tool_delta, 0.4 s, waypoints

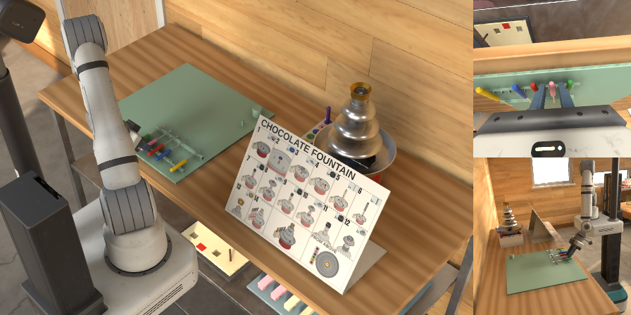R -331 1355 1507, 41 81 42, -71 0 70, 26. Base. Camera 1384, -2 68 73, 100 3 0

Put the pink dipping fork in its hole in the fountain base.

R500500501500500500474
